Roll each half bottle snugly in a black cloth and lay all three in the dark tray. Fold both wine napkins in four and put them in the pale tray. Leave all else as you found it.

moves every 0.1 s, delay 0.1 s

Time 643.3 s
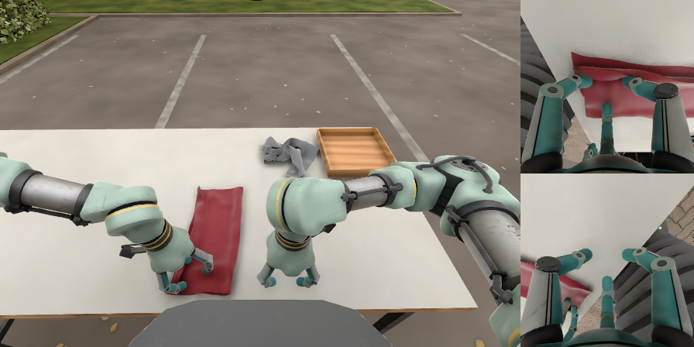C545 R515629307500600500500500400050t500466647i529517647m471517646e584576319 L460639312521598500451510586051t500534647i529483647m471483647e385551303 E500545

L490499498
L489499499
L488498499
L488498499
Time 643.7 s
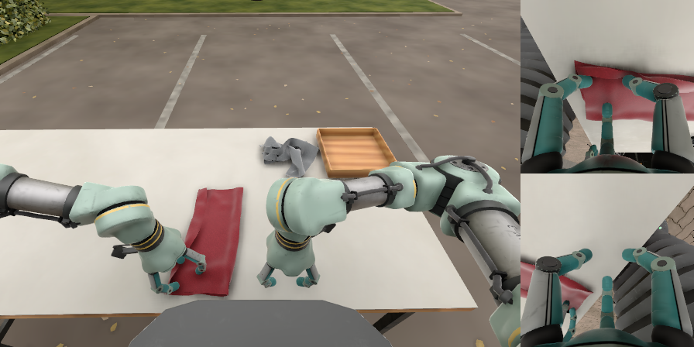C545 R515629307500600500500500400050t500466647i529517647m471517646e584576319 L456639312521598500451510586051t500534647i529483647m471483647e382551300 E500545

L489498499
L490498499
L492498499
L495497499
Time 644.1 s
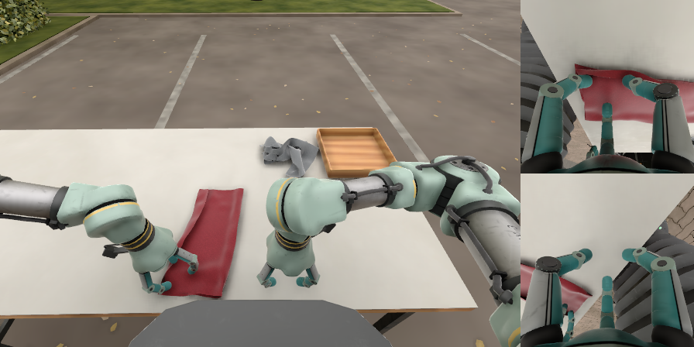C545 R515629307500600500500500400050t500466647i529517647m471517646e584576319 L452638312521598500451510586051t500534647i529483647m471483647e379550296 E500545

L497495499
L498491499
L499488499
L500486499
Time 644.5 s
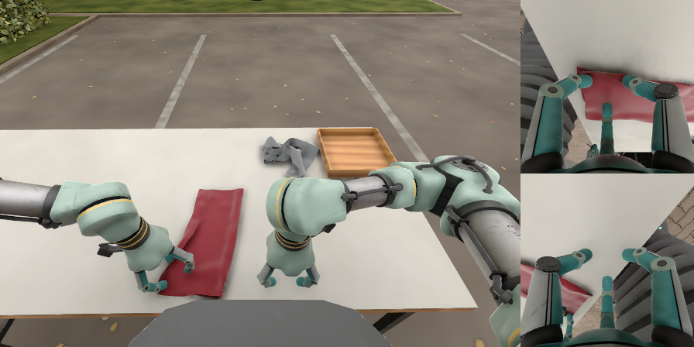C545 R515629307500600500500500400050t500466647i529517647m471517646e584576319 L451636312521598500451510586051t500534647i529483647m471483647e377549295 E500545

L500487498
L500490498
L501493499
Le504495503
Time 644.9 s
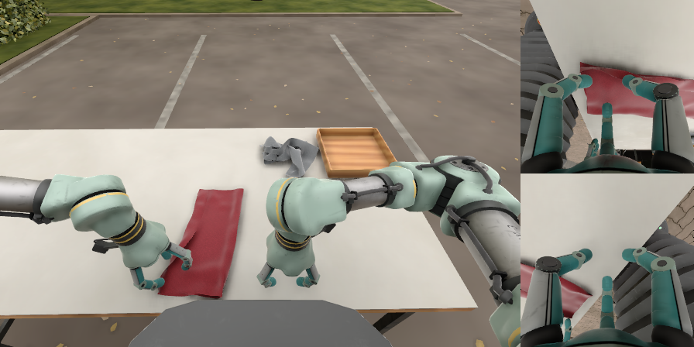C545 R515629307500600500500500400050t500466647i529517647m471517646e584576319 L451633312521598500451510586051t500534647i529483647m471483647e377547294 E500545

hold
hold
hold
hold
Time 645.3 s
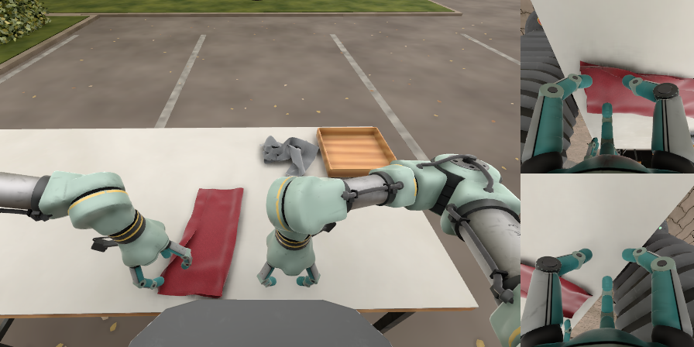C545 R515629307500600500500500400050t500466647i529517647m471517646e584575319 L451632312521598500451510586051t500534647i529483647m471483647e377545294 E500545

hold
R498499499500499501500 L500499499500502501500
R496499499 L500498499501504501500
R493499498500498500500 L500497498501507501500
R491499498500497500500 L499497497501509502500
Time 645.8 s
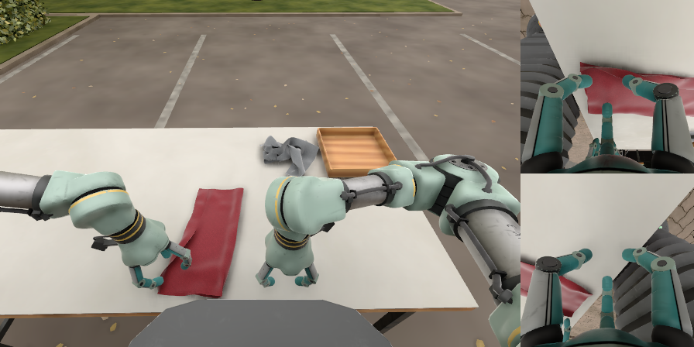C545 R514629307499600500501500400050t500466647i529517647m471517646e582575319 L451631312520598500455509589051t500534647i529483647m471483647e377544295 E500545

R487499497500496500500 L499497497501511502500
R485499497500495500500 L499497497502513503500e502500503
R484499497500494500500 L499497496502515503500
R484499498501494500500 L499497496502516503500
